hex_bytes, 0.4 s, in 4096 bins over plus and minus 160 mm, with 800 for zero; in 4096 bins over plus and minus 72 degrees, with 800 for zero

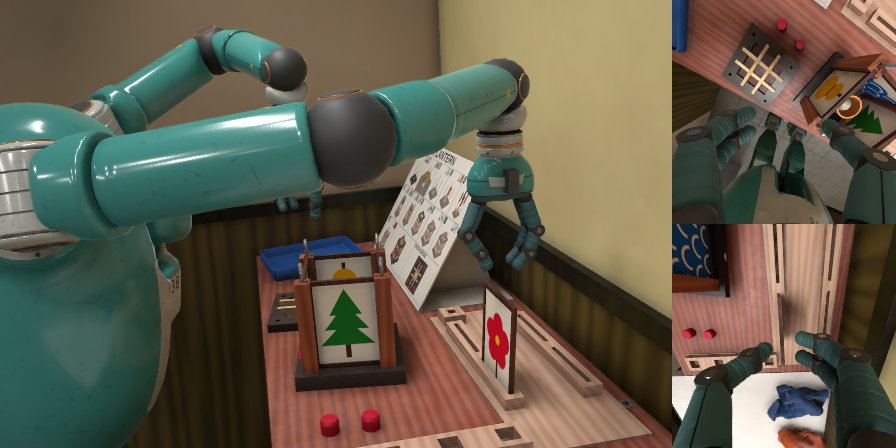R 204 305 830, 0 100 1, 99 0 15, 24, tips 0 -21 145, 12 20 147, -12 20 147. L -87 266 1069, 0 100 3, 58 2 -82, 72, tips 0 51 146, 12 -38 147, -12 -39 147. Base. Camera 506, -2 27 96, 100 9 0

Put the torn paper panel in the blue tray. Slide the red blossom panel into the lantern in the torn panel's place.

800800800800800800CF880080080080080080080080080054DBB77E77F37EF3BDADC80075F80180088A801800884801800800800
